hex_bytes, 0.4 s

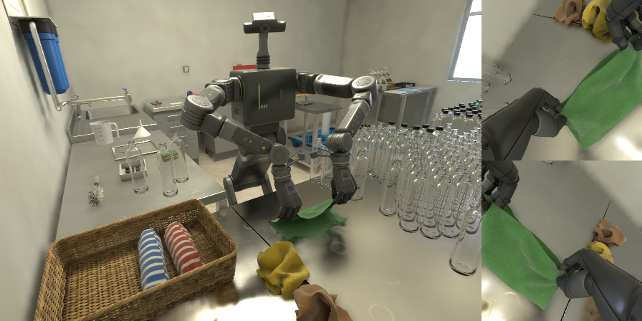R 141 525 773, -17 94 29, 49 34 -80, 0, tips 16 47 122, 24 57 126, 4 52 124, -13 50 122, -27 51 110. L 337 525 850, -7 94 33, -19 -34 92, 0, tips 15 -49 121, 23 -56 126, 5 -51 125, -13 -48 122, -28 -50 110. Base. Camera 604, -2 38 93, 100 4 0

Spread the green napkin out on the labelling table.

7E09759198F27FE7FBFFF8008008008008008008008008008008008008008008007C869892472680F80AFFF800800800800800800800800800800800800800800800800800800
